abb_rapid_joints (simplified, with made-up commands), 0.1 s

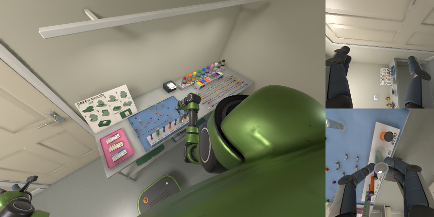R joints 40 8 102 31 -90 125, 459 -476 132, -5 -3 -100, -93 -35 6, 20, tips 0 -18 143, 12 19 145, -12 20 146. L joints 34 -12 142 0 -80 0, 467 483 388, 83 56 0, 0 0 -100, 126, tips 0 75 145, 12 -74 147, -12 -74 147. Torso joints 750. Base. Head -33 52. Camera 94 -41 899, 52 -34 -78, -55 -84 0
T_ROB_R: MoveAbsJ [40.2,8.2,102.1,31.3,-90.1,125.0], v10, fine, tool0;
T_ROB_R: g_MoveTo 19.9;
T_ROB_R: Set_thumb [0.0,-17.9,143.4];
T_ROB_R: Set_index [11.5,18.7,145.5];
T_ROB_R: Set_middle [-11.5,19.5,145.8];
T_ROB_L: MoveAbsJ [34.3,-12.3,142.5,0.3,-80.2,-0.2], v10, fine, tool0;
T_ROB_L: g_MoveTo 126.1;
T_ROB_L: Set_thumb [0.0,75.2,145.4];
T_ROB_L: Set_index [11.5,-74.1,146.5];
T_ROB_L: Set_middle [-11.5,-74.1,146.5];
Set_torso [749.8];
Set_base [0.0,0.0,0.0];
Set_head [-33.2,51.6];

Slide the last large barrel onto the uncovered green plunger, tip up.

T_ROB_R: MoveAbsJ [40.1,7.9,101.1,31.2,-89.1,124.4], v50, fine, tool0;
T_ROB_R: g_MoveTo 5.1;
T_ROB_R: Set_thumb [0.0,7.4,131.1];
T_ROB_R: Set_index [11.5,-5.0,135.0];
T_ROB_R: Set_middle [-11.5,-3.4,136.3];
T_ROB_L: MoveAbsJ [34.1,-12.2,142.5,0.1,-80.3,0.0], v20, fine, tool0;
Set_base [0.1,0.0,0.0];
